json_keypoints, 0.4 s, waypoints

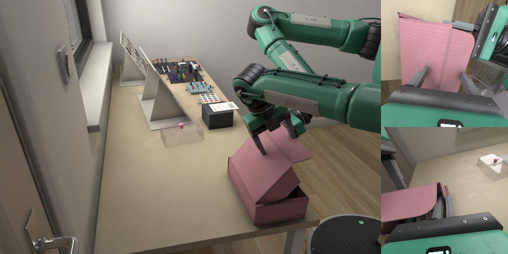R 546 -104 132, 86 -2 -51, -3 -100 -2, 8. L 556 -1 183, -44 0 -90, -90 0 44, 83. Base. Camera 935 637 625, -18 -86 -48, -98 22 -3
{"right": {"points": [443.0, -101.8, 192.3, 546.9, -90.2, 131.8, 546.0, -118.0, 131.3]}, "left": {"points": [608.6, -1.2, 290.9, 510.0, -1.0, 205.3, 602.4, -0.6, 160.5]}, "base": [0.0, 0.0, 0.000]}

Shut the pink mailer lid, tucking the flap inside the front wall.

{"right": {"points": [440.8, -102.4, 193.6, 544.4, -86.1, 132.5, 543.5, -121.8, 132.0]}, "left": {"points": [606.8, -1.0, 285.3, 508.3, -0.9, 199.5, 601.0, -0.5, 154.8]}, "base": [0.0, 0.2, 0.000]}
